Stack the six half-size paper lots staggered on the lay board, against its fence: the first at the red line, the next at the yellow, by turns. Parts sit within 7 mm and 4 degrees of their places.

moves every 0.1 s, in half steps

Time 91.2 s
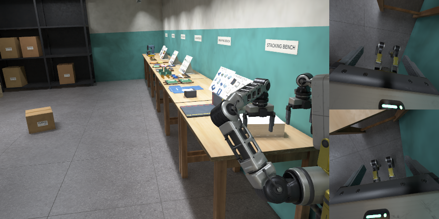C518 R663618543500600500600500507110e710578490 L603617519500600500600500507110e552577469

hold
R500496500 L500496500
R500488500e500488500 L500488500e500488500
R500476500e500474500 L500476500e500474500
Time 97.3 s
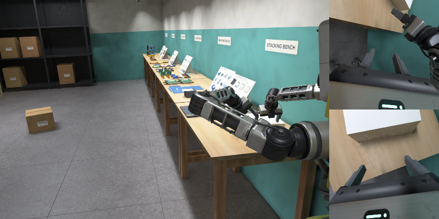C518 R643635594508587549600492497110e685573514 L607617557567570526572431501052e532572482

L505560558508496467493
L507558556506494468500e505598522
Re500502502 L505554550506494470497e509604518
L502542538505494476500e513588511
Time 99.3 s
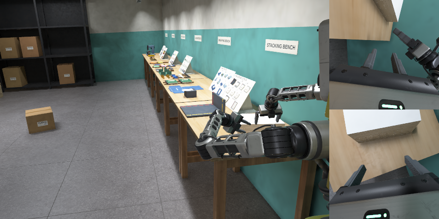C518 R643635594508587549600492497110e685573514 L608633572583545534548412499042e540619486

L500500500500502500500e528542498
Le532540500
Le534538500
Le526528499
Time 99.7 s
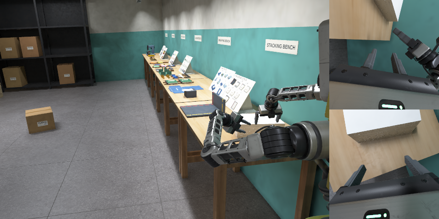C518 R643635594508587549600492497110e685573514 L608633572583545533548412499042e547627486

hold
hold
hold
B501500502
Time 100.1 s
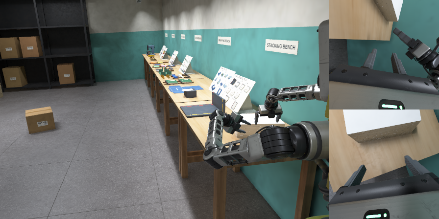C518 R642635594508587549600492497110e685573514 L608633572583545533548412499042e548629486

B502500507
B504500514
B506500521
R498500500 L498500500 B508500528
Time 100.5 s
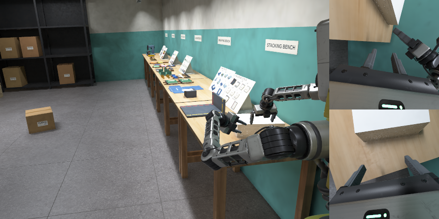C518 R634635596506587550600492502110e681573517 L601633572581545537548412501042e546629484

B510500534
B512501540
R498502500 B514501546
L498502500500498500500 B515501552
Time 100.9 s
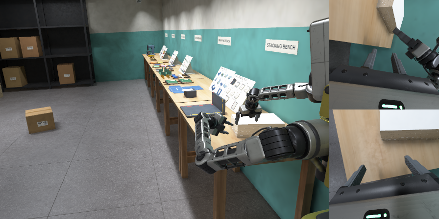C518 R611635598499587550599492515110e669573526 L581633571576545548547412507042e539629477

R498500500 B517501557
B518501562
R498500500 B519501566
B520501570
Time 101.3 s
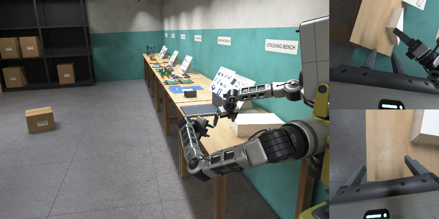C518 R577635597490587549594492534110e649573537 L553633565565545562545412517042e530629464

B522501573
L498500498 B523501576
B523502579
B523502582
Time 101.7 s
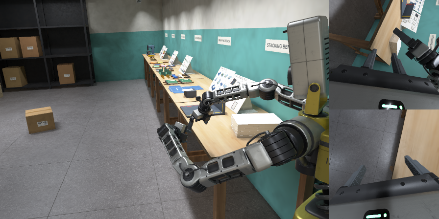C518 R542635589480587546585492552110e621573545 L525634552551545574541412526042e522629447

B524502583
R498500500 B525502584
B525502584
B524502584
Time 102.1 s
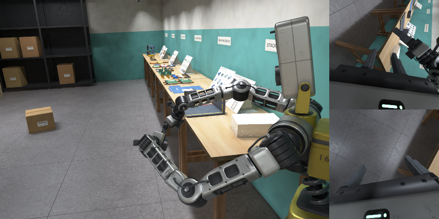C518 R497635565468587538567492574110e589574546 L491634525528545585532412536042e519629426

B524502583
B524502582
B524502580
B523501577
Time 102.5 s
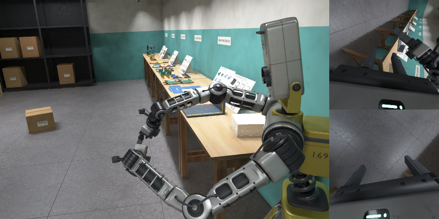C518 R465635535460587529546492588110e559574539 L469634495506545589522412543042e520629405

B522501575
B521501572
B519502568
L500500502 B518501563
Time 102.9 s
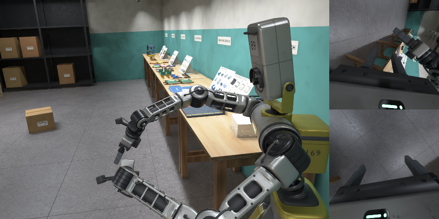C518 R446635507455587521529492595110e535574527 L458634468489545589513412546042e526629388

R502498502 B517501558
B516501553
B514501548
B512500543
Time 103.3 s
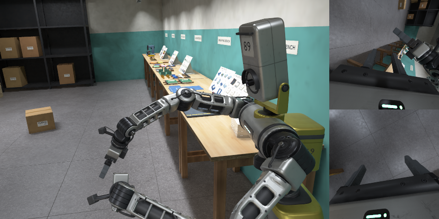C518 R434635481452587513513492599110e518573515 L452634444474545586506412547042e533629376

B511500537
R500500502 B509500530
L500500502 B507500523
B505500517
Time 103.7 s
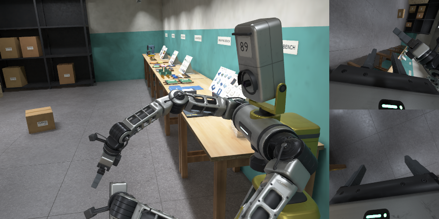C518 R429635464451587508502492600110e510573507 L451633430466545583501412548042e537629370

R502500504 L500500504500502500500 B503500510
hold
B502500498
B506500494
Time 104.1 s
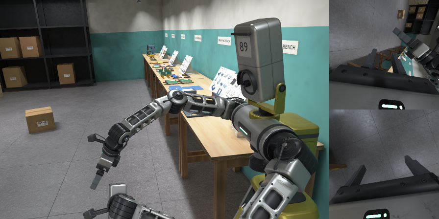C518 R429635463450587508502492600110e508573506 L450633429466545583501412548042e538629370

B511500490
B516500485
B520500481
B523500477
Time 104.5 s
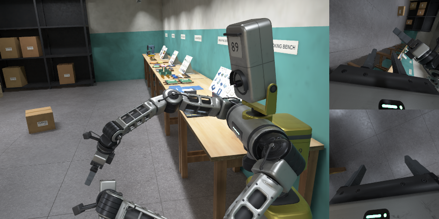C518 R421635471451587510507492599110e504573509 L441633435470545584503412548042e527629372

L498500500 B527499473
R498500502 B531499468
B535499465
L500500502 B538499461
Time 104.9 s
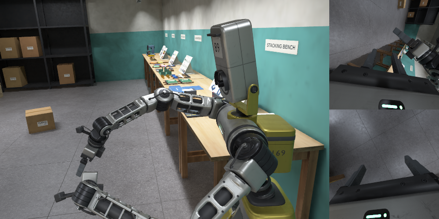C518 R410635485452587514515492599110e495573517 L427633448477545587507412547042e505629378

L500500502 B542498458
B545498454
R500502502 B549498451
B552497447
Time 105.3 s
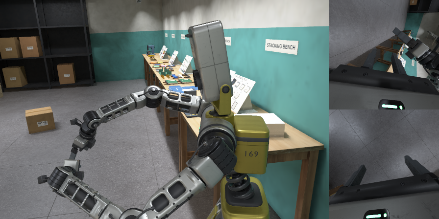C518 R393635514455587522530492595110e484573531 L404633475491545589515412546042e475629391

B555497445
B558497442
B560497439
B563496436
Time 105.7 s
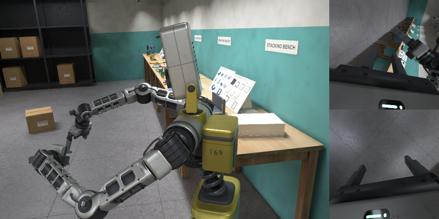C518 R380635550460587529547492588110e472573550 L384633510508545589522412542042e439629414

R500500502 L500500502 B565496434
B567496433
B568496431
B570495429
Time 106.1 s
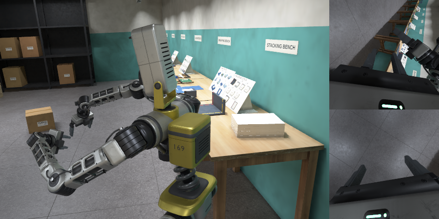C518 R373635588466587536562492578110e463573574 L370633548524545586530412537042e402629448

B572495427
B573495426
B574495425
R502500500 B574495425
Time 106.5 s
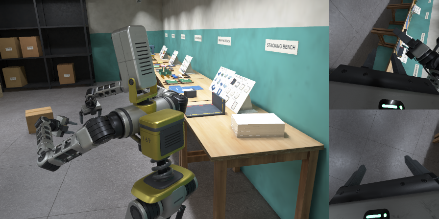C518 R375635642476587544580492560110e459573602 L362633604545545578538412529042e372629493

L502500502 B575495425
B575495424
B575495424
B575494424
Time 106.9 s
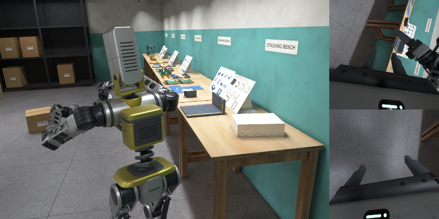C518 R389635689486587548591492540110e461573631 L367633655561545565544412519042e351629545

B574494425
B573495426
B572496427
B571496428
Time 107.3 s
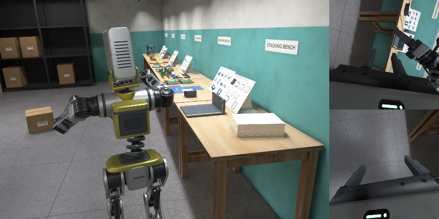C518 R413635731498587550598492518110e470573658 L384633703574545550547412509042e344629599

B570495429
B569495431
B567496433
B564497435
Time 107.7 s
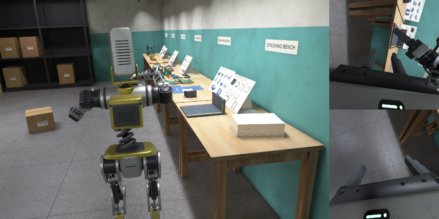C518 R443635764508587549600492498110e484573681 L409634742583545533548412499042e348629650

B561497437
B559496440
B557497443
R500500500 B554497445
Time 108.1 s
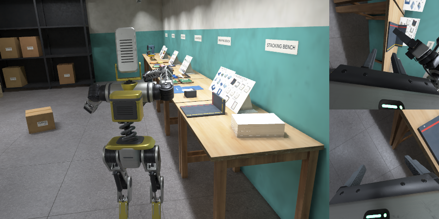C518 R474635787517587547598492480110e499573698 L436634772588545518547412490042e360629693

L498500498 B551498448
B548498452
L498498500 B544498455
B541498459
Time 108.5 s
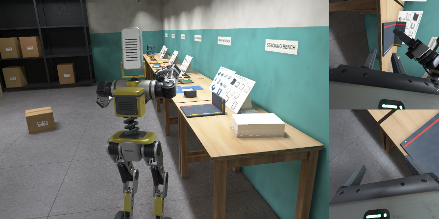C518 R498635799523587544594492467110e514573710 L458634789589545506545412484042e375629725

B537499463
R498498500 B533499466
B530499470
B526500474
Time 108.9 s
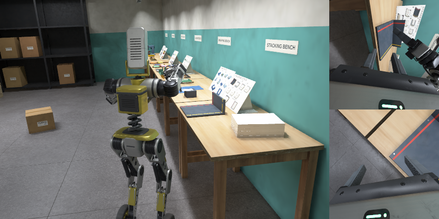C518 R521635808528587542590492457110e525573717 L480633803589545496543412479042e389629747

B522500478
R498500500 L498500500 B517500482
R498500500 L498500500 B513500486
B509500491
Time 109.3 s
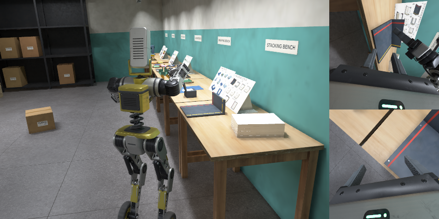C518 R531635811530587540587492452110e531573720 L490633808589545491542412477042e397629758

B506500495
L498500498 B502500497
B501500493
B502500484
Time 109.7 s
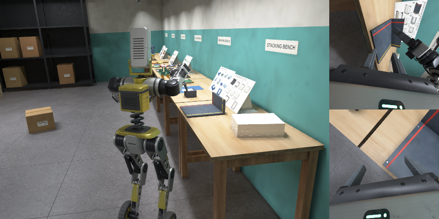C518 R534635811531587540586492450110e533573720 L493633808589545490541412476042e399629760

B504500474
R504500500 L504500500 B505500466
B506499458
B507499450
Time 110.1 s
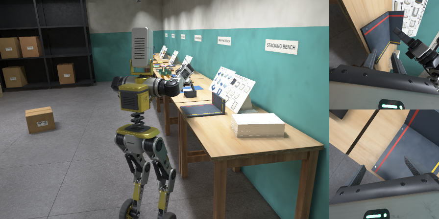C518 R551634803535587536580492441110e539573714 L511633804587545480538412472042e410629767

L502500500 B508500443
R502502500 B509500437
B510500432
L502500500 B511499428
